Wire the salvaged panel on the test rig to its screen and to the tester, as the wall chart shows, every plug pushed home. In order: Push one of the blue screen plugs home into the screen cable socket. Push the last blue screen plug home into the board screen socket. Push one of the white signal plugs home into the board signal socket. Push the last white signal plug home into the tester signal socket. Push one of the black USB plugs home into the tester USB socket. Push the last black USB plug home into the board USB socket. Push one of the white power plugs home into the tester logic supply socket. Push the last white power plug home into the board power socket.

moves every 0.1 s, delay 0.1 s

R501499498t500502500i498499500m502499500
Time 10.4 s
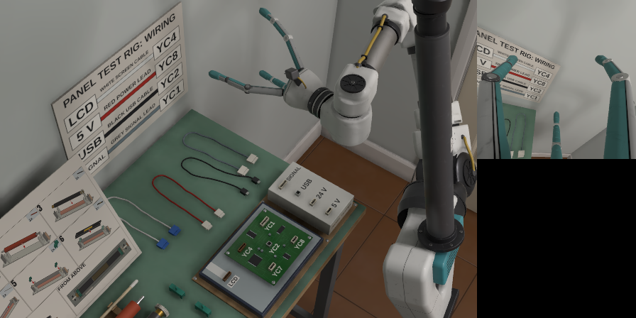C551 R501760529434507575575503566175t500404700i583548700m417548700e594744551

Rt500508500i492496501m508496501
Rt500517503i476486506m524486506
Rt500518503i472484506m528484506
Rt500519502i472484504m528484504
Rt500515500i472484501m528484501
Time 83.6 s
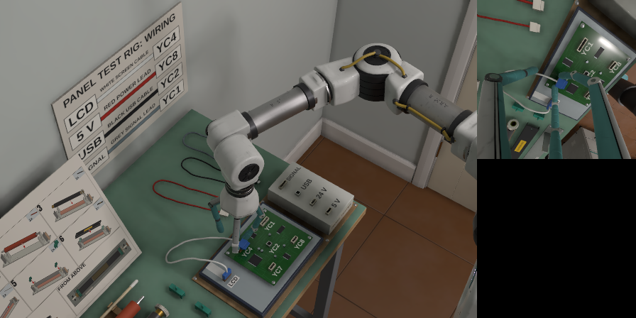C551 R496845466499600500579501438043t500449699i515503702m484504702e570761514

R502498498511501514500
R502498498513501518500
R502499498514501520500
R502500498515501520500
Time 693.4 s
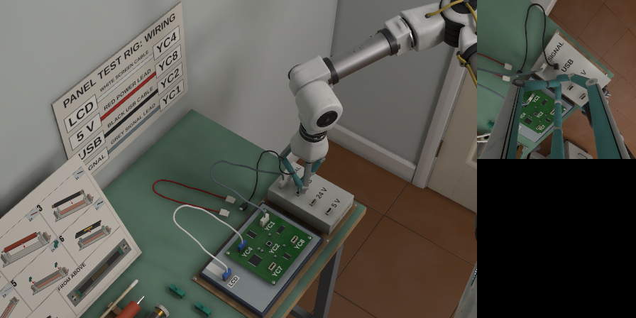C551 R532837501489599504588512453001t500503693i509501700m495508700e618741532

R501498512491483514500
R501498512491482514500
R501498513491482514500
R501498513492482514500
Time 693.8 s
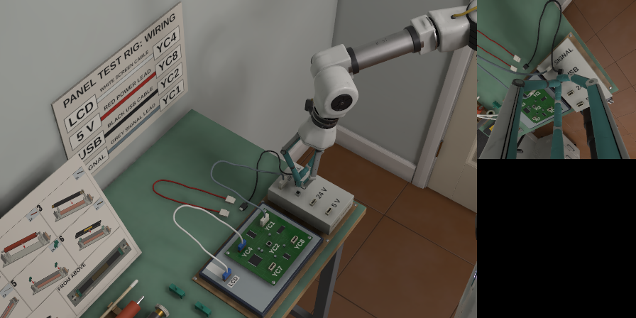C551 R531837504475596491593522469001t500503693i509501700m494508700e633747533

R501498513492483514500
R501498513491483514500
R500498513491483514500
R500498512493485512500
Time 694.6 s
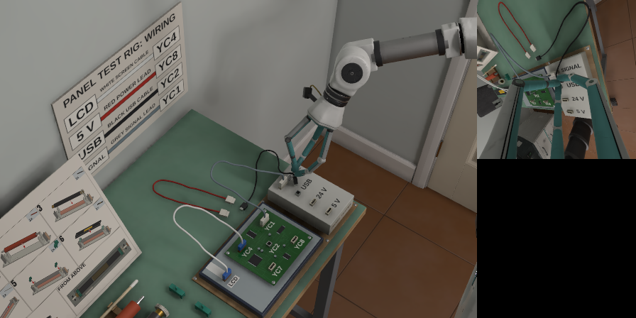C551 R530836510459586469591541492001t500503693i509501700m494508700e647754531

hold
hold
hold
Rt500493506i508509500m488502500
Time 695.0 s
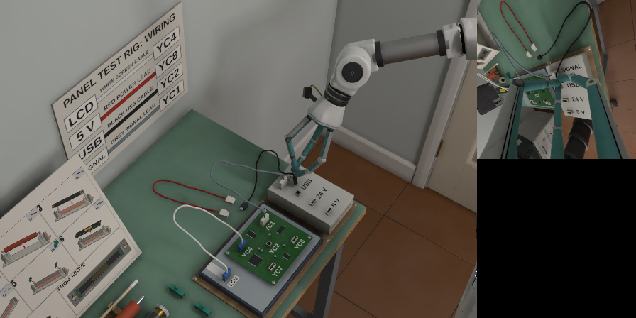C551 R530836510458585469591541492001t500503693i509501700m494508700e647754531

Rt500476506
Rt500473508
Rt500469507
Rt500469504
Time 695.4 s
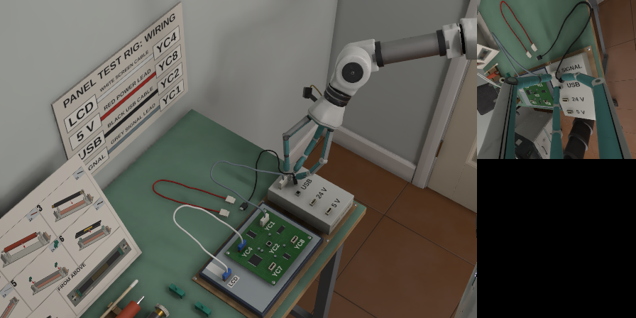C551 R530836510458585469591541492031t500473702i517510700m483510700e647754531

Rt500468502
Rt500468499
Rt500469497
Rt500475497
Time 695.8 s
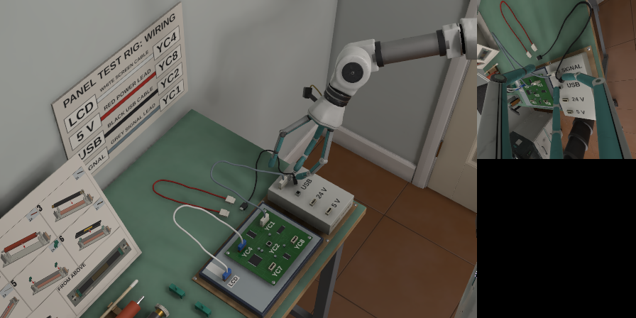C551 R530836510458585469591541492060t500431703i517510700m483510700e647754531

Rt500481498
Rt500487499
Rt500488498
Rt500492498
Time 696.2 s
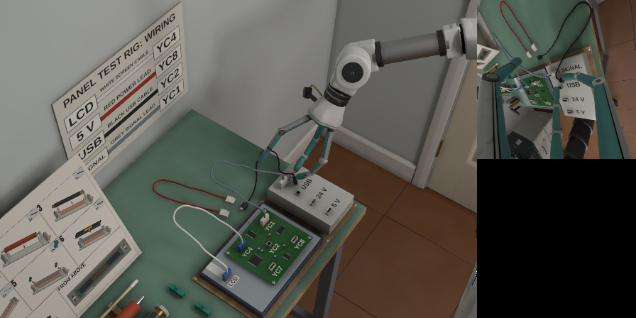C551 R530836510458585469591541492075t500409701i517510700m483510700e647754531

Rt500495499
hold
R500500499499500499500
R499503499497500499500
R498506499496500499500
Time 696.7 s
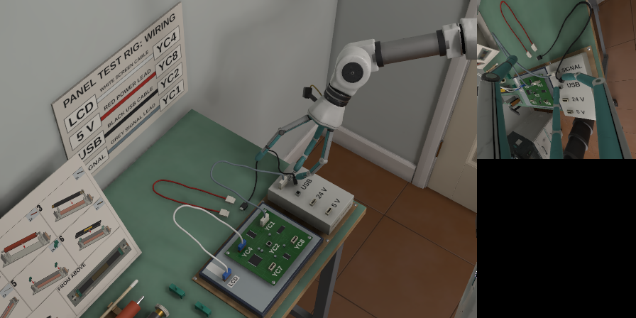C551 R530836510459585468591541492078t500404700i517510700m483510700e647754531

R497509499495500499500
R498510497
R499510496498500499500
R500507495
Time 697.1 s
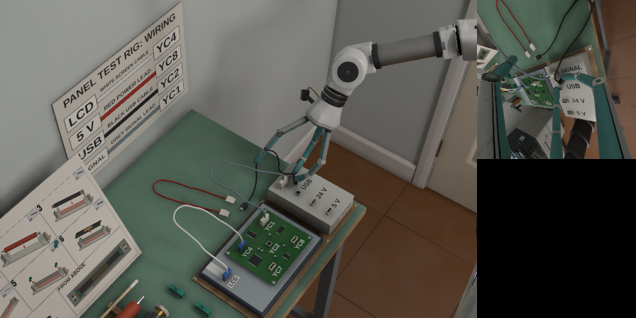C551 R529839510460584464591539490078t500404700i517510700m483510700e645755531

R501505495
R501503497
hold
hold
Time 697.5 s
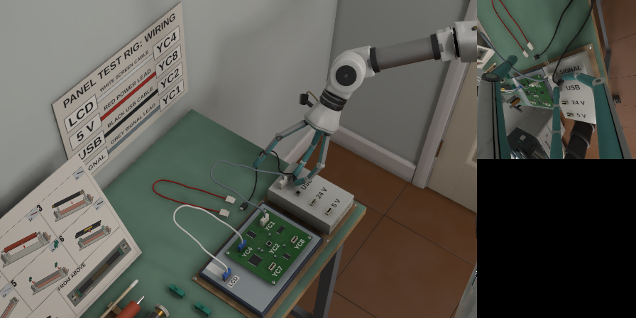C551 R529841509460584464591539490078t500404700i517510700m483510700e644755531

hold
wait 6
Ri493495499m508496499
hold
Rm507496500
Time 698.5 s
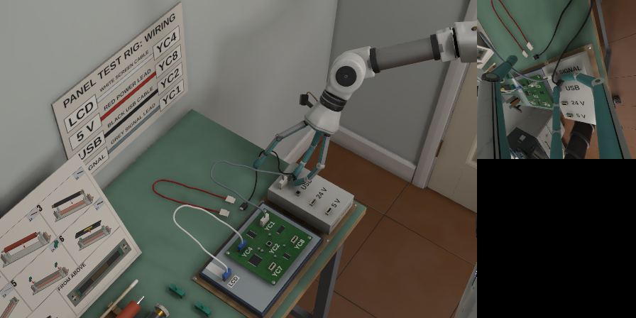C551 R529841509460584464591539490071t500404700i513507700m488507699e644755531

Ri496498500m504498500
Ri493498500m506497500
Ri491498499m508497498
Ri489498498m510497497
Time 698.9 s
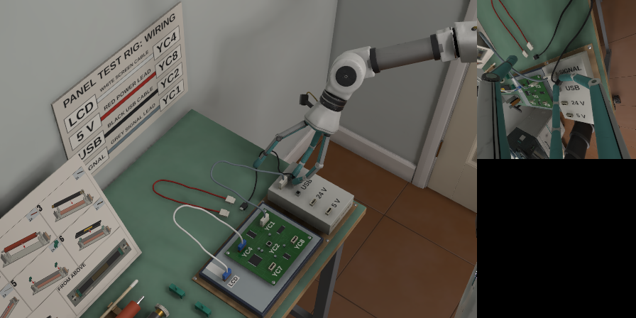C551 R529841509460584464591539490068t500404700i511505701m488505701e644755531

Ri487498496m512498496
Ri486499494m514499494
hold
hold
